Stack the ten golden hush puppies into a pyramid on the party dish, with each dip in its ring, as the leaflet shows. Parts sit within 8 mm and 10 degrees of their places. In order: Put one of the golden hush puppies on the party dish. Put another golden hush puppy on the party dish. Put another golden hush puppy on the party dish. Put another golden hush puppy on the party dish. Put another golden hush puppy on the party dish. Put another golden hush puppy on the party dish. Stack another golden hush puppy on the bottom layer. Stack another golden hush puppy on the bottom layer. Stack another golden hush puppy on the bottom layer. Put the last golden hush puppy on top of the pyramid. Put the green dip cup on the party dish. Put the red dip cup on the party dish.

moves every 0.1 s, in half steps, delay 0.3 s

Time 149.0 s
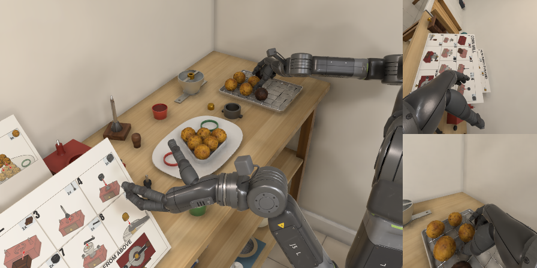C537 R549681572443580518502479598039t515510625i515584626m507544574r490540566l479539559e655650529 L476624390430486570569463562096t515512623i521394624m504394625r487393622l472396602e572684352

Rt500509500i500488500
Rt500499499i500497499
R500494500t501503499i501494498r500500499
R500482500t501508498i502490497m500500497r500500497l501501498
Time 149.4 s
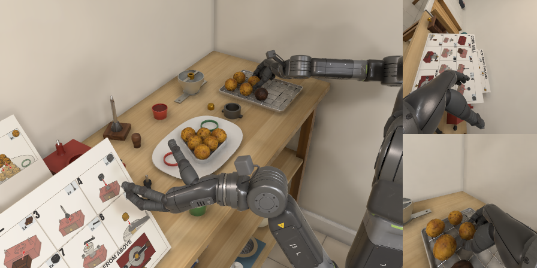C537 R549682572443580518502479598026t515518625i514575626m507544574r490540566l479539559e655650529 L476624390430485570569463562096t515512623i521394624m504394625r487393622l472396602e572684352

R499460498t501512498i501489498
R496430493498500501500m500500497r500500497l501501497e499474517
R491408484497496503500t501513498i501489498m500500497r500500497e495466523
R480396471495494504500m500500497l500500498e488468521
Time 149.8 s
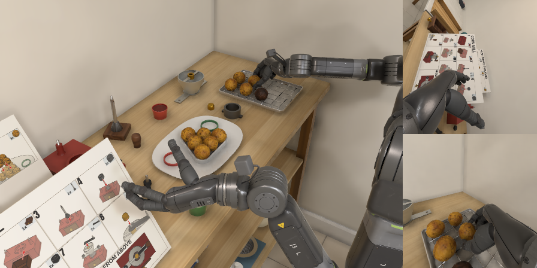C537 R549679572443580518502479598026t515517624i515573625m507544572r490540564l479539558e655649529 L476624390430485570569463562096t515512623i521394624m504394625r487393622l472396602e572684352

R471398455494490506500m500500497r500500497l500500498e476478516
R457408436494488506500e461488510
R448426422492488507500t501511498m500500497r500501497l500501498e449500504
R441444412492488507500e438508497
